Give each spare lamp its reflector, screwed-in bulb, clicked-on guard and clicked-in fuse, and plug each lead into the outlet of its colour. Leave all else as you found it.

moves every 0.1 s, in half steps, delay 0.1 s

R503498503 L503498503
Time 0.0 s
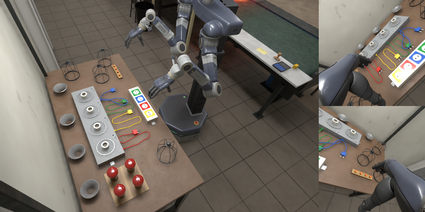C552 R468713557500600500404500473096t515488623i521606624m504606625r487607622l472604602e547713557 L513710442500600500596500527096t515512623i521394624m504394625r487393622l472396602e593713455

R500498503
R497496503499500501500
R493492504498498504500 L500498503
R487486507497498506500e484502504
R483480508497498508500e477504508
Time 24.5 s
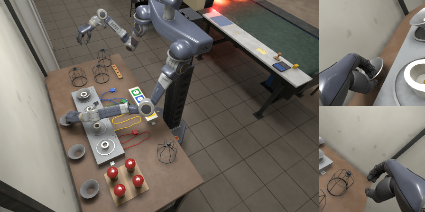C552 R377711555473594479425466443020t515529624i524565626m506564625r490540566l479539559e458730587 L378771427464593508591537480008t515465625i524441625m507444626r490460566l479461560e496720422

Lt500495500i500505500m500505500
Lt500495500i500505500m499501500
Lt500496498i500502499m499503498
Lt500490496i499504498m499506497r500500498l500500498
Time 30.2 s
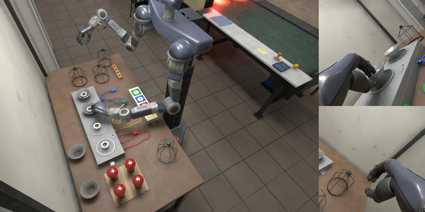C552 R377712555473594479425466443020t515529624i524565626m507564625r490540566l479539559e458730587 L412760443434572519566569470004t515463624i523443625m506445626r490457555l478458551e535743446

Lt500513500i500487500m500485499l500501503
Lr500502507l501502506
Lm501495500r500500504l500500503
Li501499500r500500502l500500503
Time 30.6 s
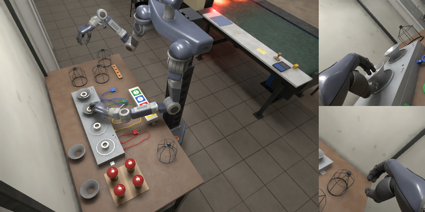C552 R377712555473594479425466443020t515529624i524565626m507564625r490540566l479539559e458730587 L412760443434572519566569470029t515475624i523431625m505431625r490459560l478460555e535743446

Lr500500502l500500502
L504498499
L507494499r500500502
L513486496r500500502l501500501
L527462480499498499500
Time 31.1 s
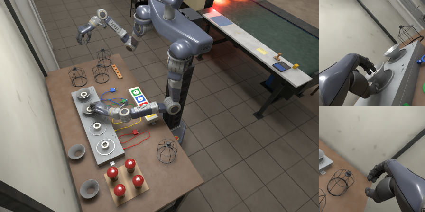C552 R377712555473594479425466443020t515529624i524565626m507564625r490540566l479539559e458730587 L412760443434572519566569470032t515476624i524430625m506430625r490459564l478460558e535743446

L535446459499496496500r500501501l501501501e511500497
L505460435499492490500e494490447
L463484417499488487500
L443496408498488486500
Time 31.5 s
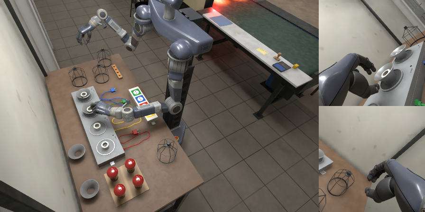C552 R377711555473594479425466443020t515529624i524565626m507564625r490540566l479539559e458731587 L416751434436575516570566471032t515476624i524430625m506430625r490460566l479461559e536742443

L445496404498486486500
L456494401498484486500
L467496399500484486500
L480498395500484486500
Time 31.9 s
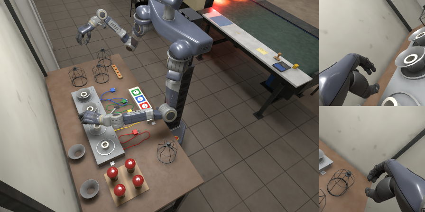C552 R377712555473594479425466443020t515529624i524565626m507564625r490540566l479539559e458731587 L404751413444582509580557478032t515476624i524430625m506430625r490460566l479461559e526734424

L493500394499484484500e472454447
L514508399499484484500
L537516402502484484500
L555528418502484484500
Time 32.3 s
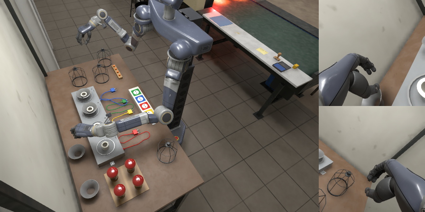C552 R377711555473594479425466443020t515529624i524565626m507564625r490540566l479539559e458730587 L403752390453588503588547488032t515476624i524430625m506430625r490460566l479461559e520725413

L561534434502486487500
L536534460500490492500
L509530483
L497518497500498497500
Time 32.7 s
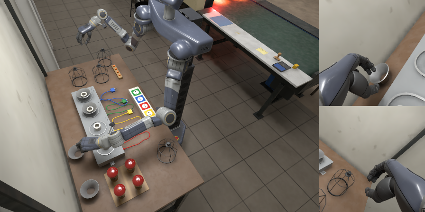C552 R377711555473594479425466443020t515529624i524565626m507564625r490540566l479539559e458731587 L413759375462592501592538498032t515476624i524430625m506430625r490460566l479461559e523724411

hold
hold
hold
hold
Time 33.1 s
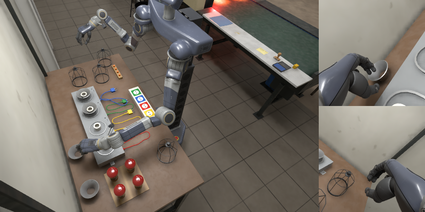C552 R377712555473594479425466443020t515529624i524565626m507564625r490540566l479539559e458730587 L413762374463593500593537499032t515476624i524430625m506430625r490460566l479461559e522724411

hold
hold
L500498503
hold
hold
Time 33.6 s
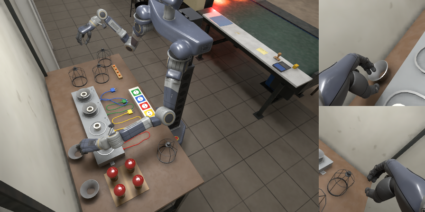C552 R377711555473594479425466443020t515529624i524565626m507564625r490540566l479539559e458730587 L413761374463593500593537499032t515476624i524430625m506430625r490460566l479461559e522724411

hold
L497508500t500496500i500505500m500505500
L490520501
L482532501t500496500i500505500m500505500
L476540501t500496500i500505500m500505500
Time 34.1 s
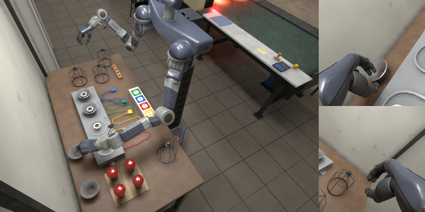C552 R377711555473594479425466443020t515529624i524565626m507564625r490540566l479539559e458730587 L411764375463593501593537499025t515474624i524434625m506433625r490460566l479461559e520724411

L482532501i500505500m500505500
L490516501t500497500i500505500m500505500
L499504501t500496500i500505500m500505500
L503500500i500505500m500505500
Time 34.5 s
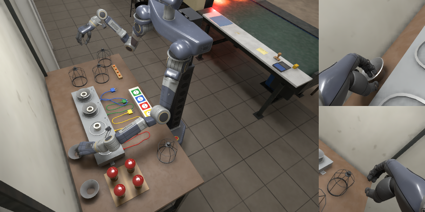C552 R377712555473594479425466443020t515529624i524565626m507564625r490540566l479539559e458730587 L407771375463593501593537499015t515470624i524439625m506439625r490460566l479461559e515723412

Lt500496500i500505500m500505500
Lt500496500i500506500m500505500
Lt500496500i500506500m500505500
Lt500498500i499503500m500502500
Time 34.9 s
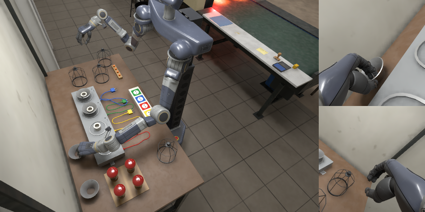C552 R377711555473594479425466443020t515529624i524565626m507564625r490540566l479539559e458730587 L407771375463593500593537499005t515465624i524445626m506445626r490460566l479461559e515723413

Lt501494498i498503498m500502498
Lt501487495i498505497m499505496r500500497l500500498
Lt502483493i498507496m499508495
Lt502485495r500500497l501500497
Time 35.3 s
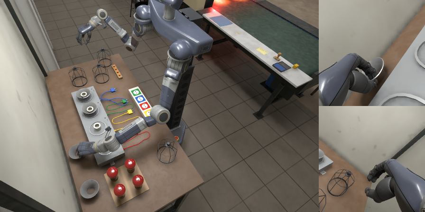C552 R377712555473594479425466443020t515529624i524565626m507564625r490540566l479539559e458730587 L407771374463593500593537499001t515463624i523447625m506447625r490460565l479461559e515723413

Li498508497r500500497
Lt501490497i499505498m500505498r500500497l501499497
L501498501r500500497
L501494501r500500497l500500498
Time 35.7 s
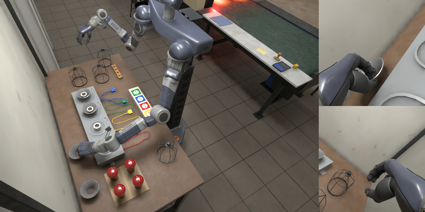C552 R377711555473594479425466443020t515529624i524565626m507564625r490540566l479539559e458730587 L407771375463593500593537499000t515463624i523448625m506447624r490460561l479461556e515723413

L501486501500502503500r500499497l500500498e506496495
L504472502500502517500e517508503
L511458506501502530500
L523452525502512528500m499506497r499499499l500499499
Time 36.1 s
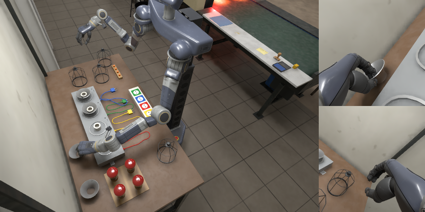C552 R377712555473594479425466443020t515529624i524565626m507564625r490540566l479539559e458731587 L407768375458591501591542498000t515462624i523448625m507447625r491459558l479460553e517724412

L534450545502526523500t501490497m499507497
L539454556502532517500t501488496i499506498l500499499
L542458562504536513500t501487495i499507498m499508496r500499499l500499499
L543458566504538510500t501486495m499509495
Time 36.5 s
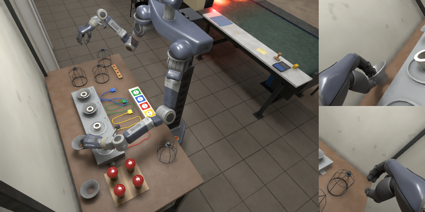C552 R377711555473594479425466443020t515529624i524565626m507564625r490540566l479539559e458730587 L413757383443582510580558486000t515462623i524448625m507447625r490459557l478459552e524730417

L543458566504538510500r500499499
L542458568505538509500r500499499
L542462565505536509500e513500496
L538484558504532507500
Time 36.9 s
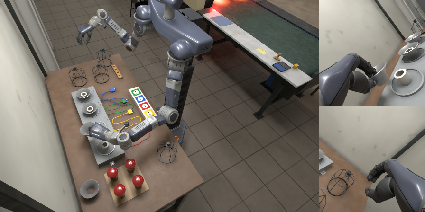C552 R377711555473594479425466443020t515529624i524565626m507564625r490540566l479539559e458730587 L422748398442577528569564466000t515462623i524448625m507447625r490458556l478458551e528731419

L530508546505526506500
L516520526506516503500
L505520509t501489496i498506497m499508496
L501510501t501492497i498505498m499507496
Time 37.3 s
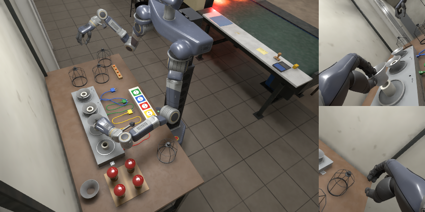C552 R377711555473594479425466443020t515529624i524565626m507564625r490540566l479539559e458731587 L428748408445573540559568457000t515462623i524448625m507447625r490457556l478458551e529732420

hold
L503500500i499504498
Lm499506497
hold
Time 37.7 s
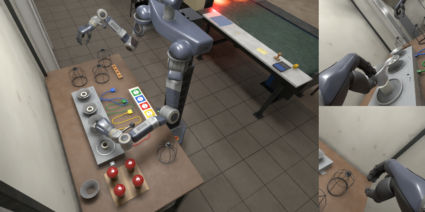C552 R377711555473594479425466443020t515529624i524565626m507564625r490540566l479539559e458731587 L428749409445573541558568456000t515462623i524448625m507447625r490457556l478458551e529732420

hold
L499500499
L497502497
L499504499
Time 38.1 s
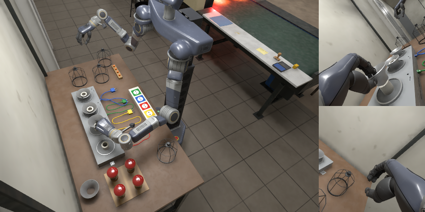C552 R377711555473594479425466443020t515529624i524565626m507564625r490540566l479539559e458731587 L428749408445573541559568457000t515462623i524448625m506447625r490457556l478458551e529732420

L500508500
L503512500500500503500
L503516500
L501530501
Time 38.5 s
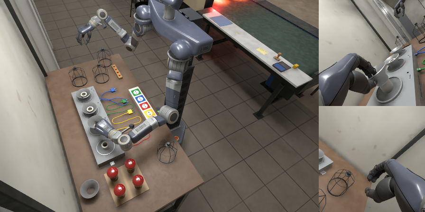C552 R377711555473594479425466443020t515529624i524565626m507564625r490540566l479539559e458731587 L427751408445573541558569456000t515462623i524448625m506447625r490457556l478458551e528732420

L501542501
L503534500
L503516500
hold
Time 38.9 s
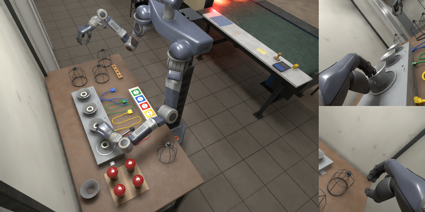C552 R377712555473594479425466443020t515529624i524565626m507564625r490540566l479539559e458731587 L427759408445572541558569457000t515462623i524448625m506447625r490457556l478458551e527732421

hold
hold
L503500500t501496499i499502500m500503499
Lt499500500i500501500m500501500
